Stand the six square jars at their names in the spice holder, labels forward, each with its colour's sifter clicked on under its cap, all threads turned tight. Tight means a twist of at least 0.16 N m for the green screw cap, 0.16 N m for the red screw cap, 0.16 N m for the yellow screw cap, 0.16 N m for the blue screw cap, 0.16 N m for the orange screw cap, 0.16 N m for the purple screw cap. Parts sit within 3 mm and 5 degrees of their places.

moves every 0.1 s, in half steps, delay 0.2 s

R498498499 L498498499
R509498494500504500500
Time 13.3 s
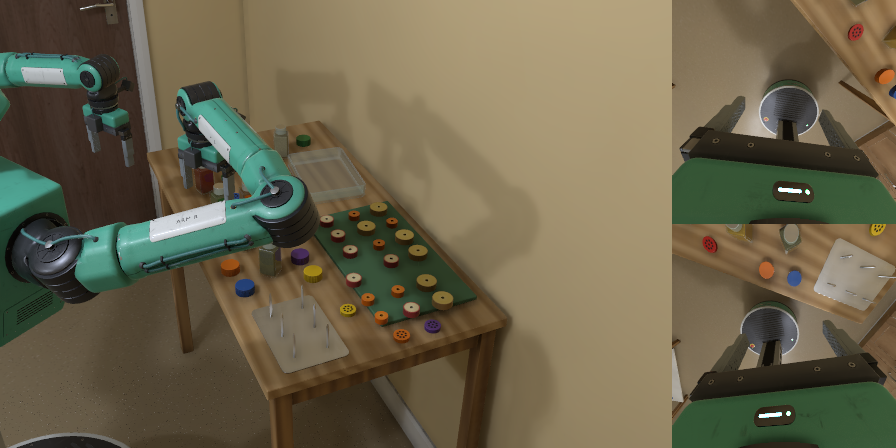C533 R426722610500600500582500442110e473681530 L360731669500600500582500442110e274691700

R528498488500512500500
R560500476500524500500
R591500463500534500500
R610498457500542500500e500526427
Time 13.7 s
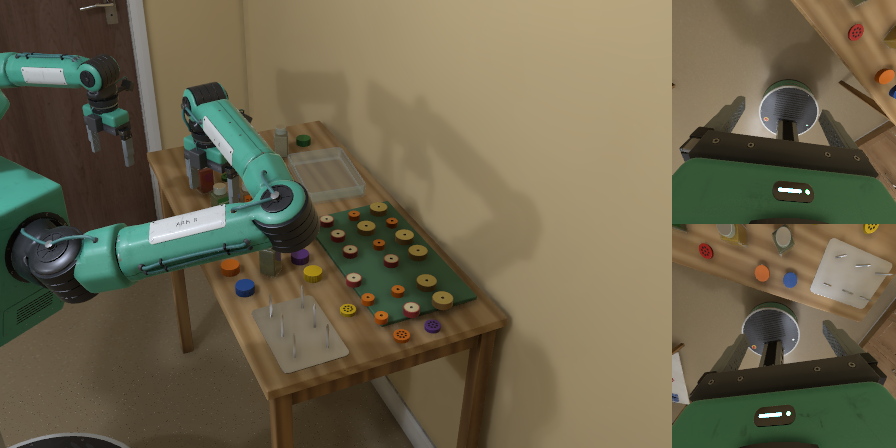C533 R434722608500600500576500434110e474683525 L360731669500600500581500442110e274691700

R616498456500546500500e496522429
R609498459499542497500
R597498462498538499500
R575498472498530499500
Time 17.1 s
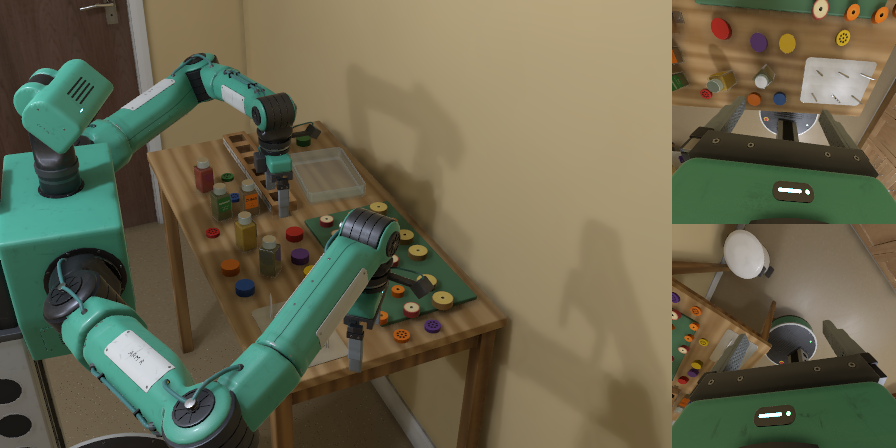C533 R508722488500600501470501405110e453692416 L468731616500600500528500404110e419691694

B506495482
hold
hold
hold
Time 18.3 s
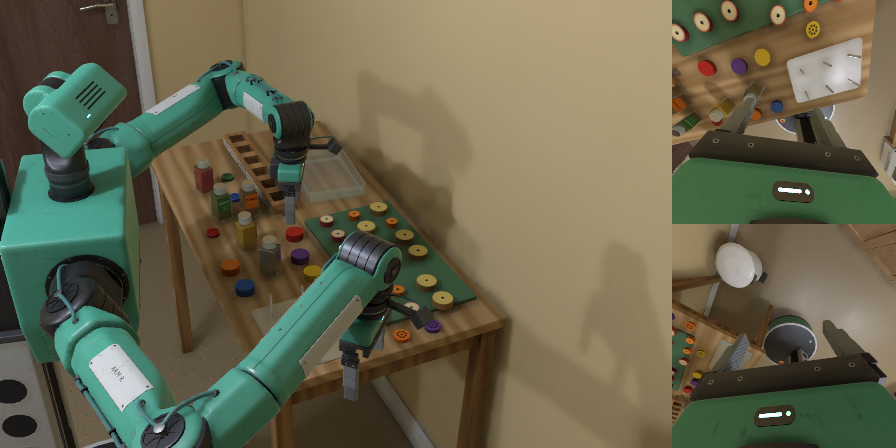C533 R508722478500600501464501407110e449692410 L471731613500600500479500402070e427694693

L468508539498596499500e460520530
L468514539500596500500e461524529
L469520537500596500500e460524526
L469528537500596500500
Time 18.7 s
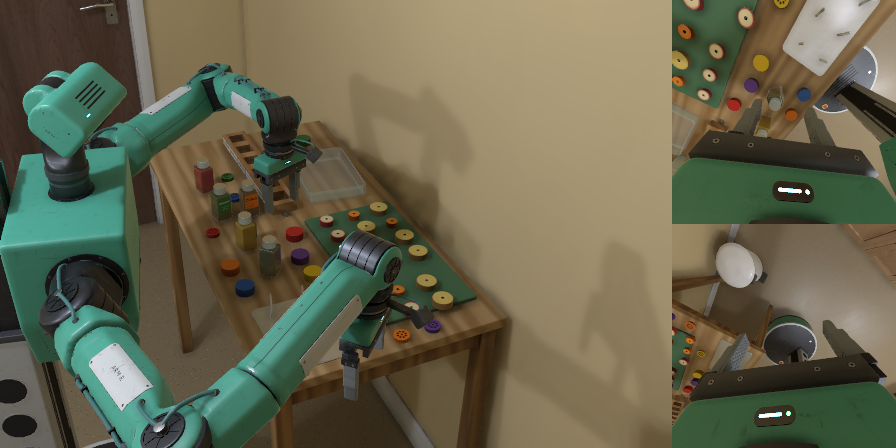C533 R508722478500600501464501407110e449692410 L463734622500600500414500449063e418699699

L469542537500596500500
L471558536500592500500
L475576529500576500500
L481584521500554500500
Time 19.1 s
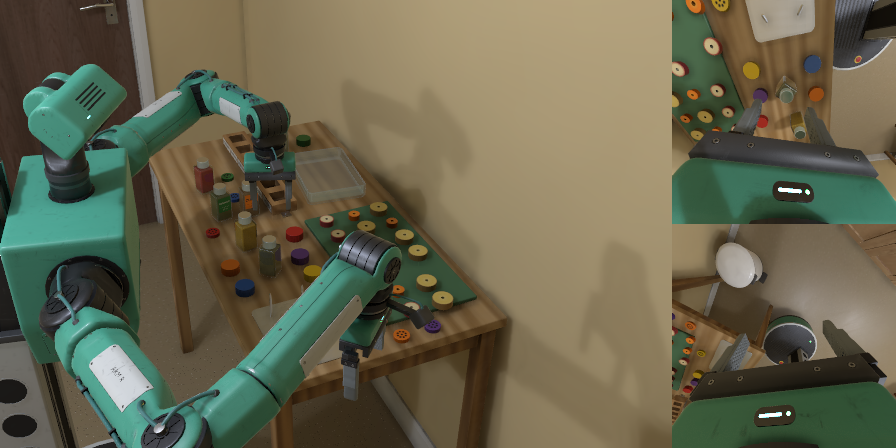C533 R508721478500600501464501407110e449692410 L458743629500600500400500509063e408707705

L489568512500530500500
L495542504e489512505
R497498501 L498518499499502497500
hold
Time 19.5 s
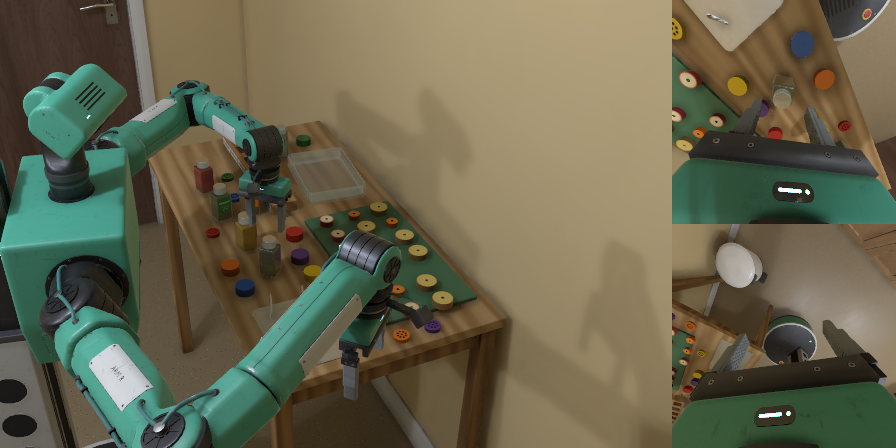C533 R508721478500600501464501407110e449692410 L456758632500600500406500535063e402713707

L497498501500500500500
hold
L499500502
L501514503
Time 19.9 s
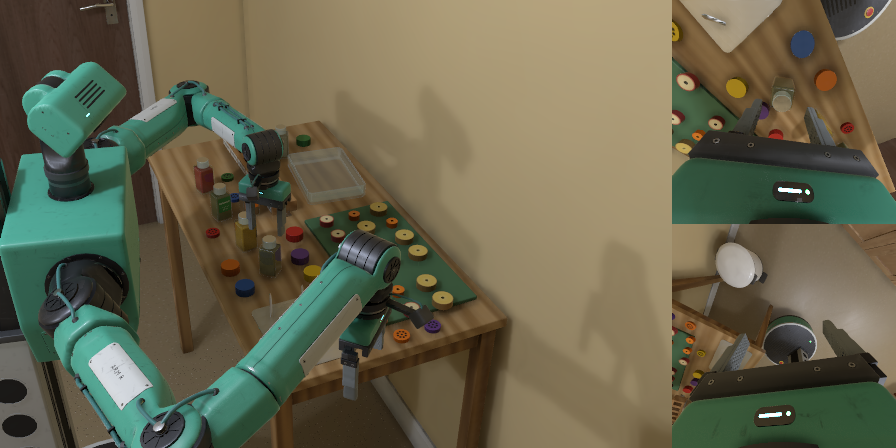C533 R508722479500600501464501407110e449692410 L455759632500600500407500536063e402713708

L502530504500502500500
L502540504
L499540502
L497524501
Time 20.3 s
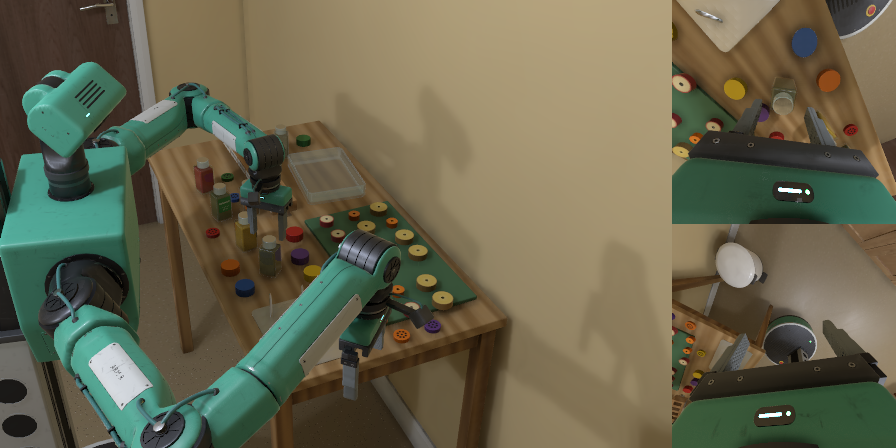C533 R508721479500600501464501407110e449692410 L456766633500600500407500537063e401716708

hold
hold
hold
hold
hold
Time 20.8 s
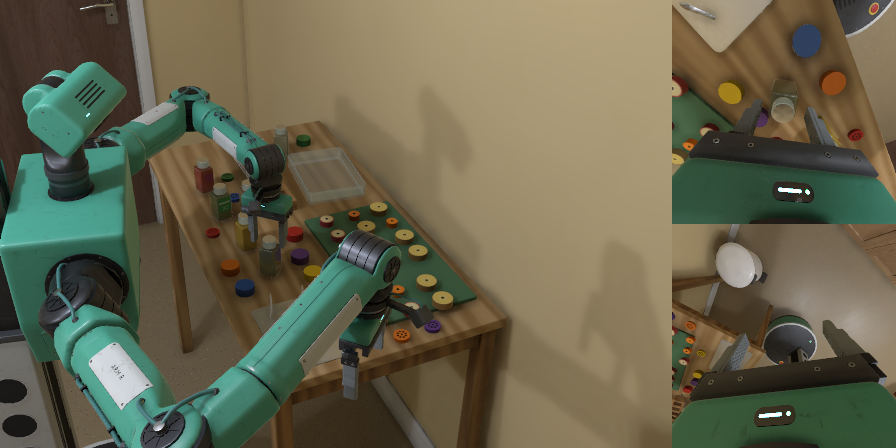C533 R508721479500600501464501407110e449692410 L456768633500600500407500536063e401717708

L497498501
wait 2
L497528501
L497554501
L497548501
L498528499
L498512499
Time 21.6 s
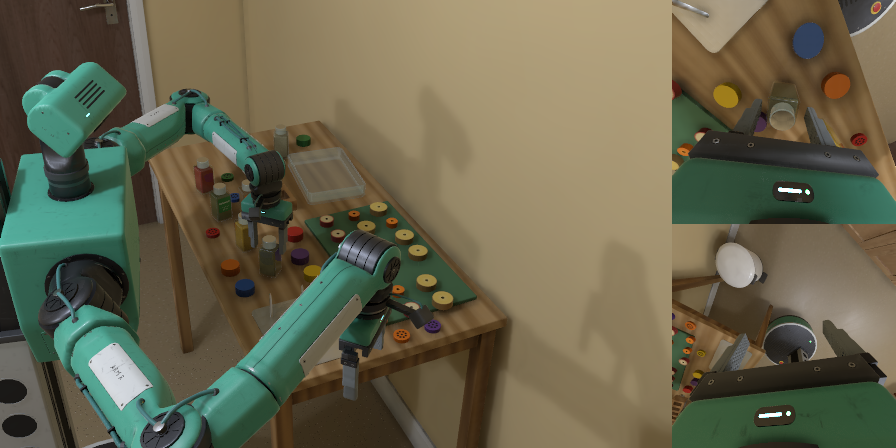C533 R508721479500600501464501407110e449692410 L456775633500600500407500536063e400721708

hold
hold
L497498501500500500468
hold
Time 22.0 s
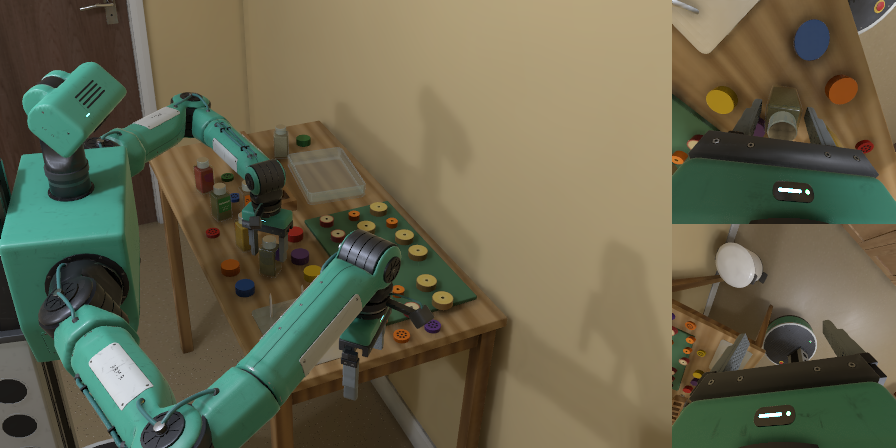C533 R508721479500600501464501407110e449692410 L456778633500600500407500536063e400721707

hold
hold
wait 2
L499480502
L504456508500494500500
